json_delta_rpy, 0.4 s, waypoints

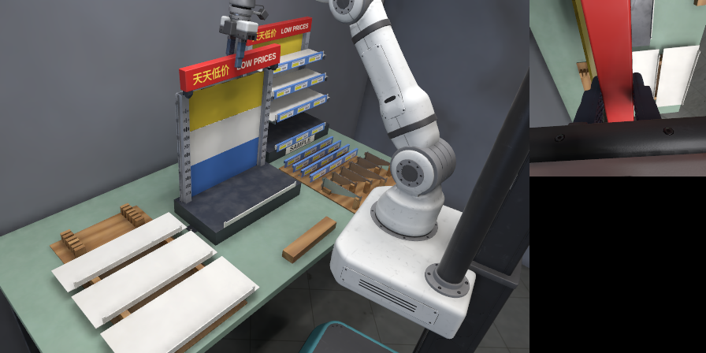R 671 -109 511, -2 21 -98, -98 19 6, 28. Base. Camera -21 883 937, 40 -72 -57, -84 -53 8

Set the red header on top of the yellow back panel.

{"arm": {"position": {"x": 31.4, "y": -17.7, "z": 5.7}, "rotation": {"roll": -0.3, "pitch": -3.4, "yaw": -1.4}, "grip": 0.01}, "base": {"forward": 0.1, "left": 0.0, "turn_left": 0.0}}
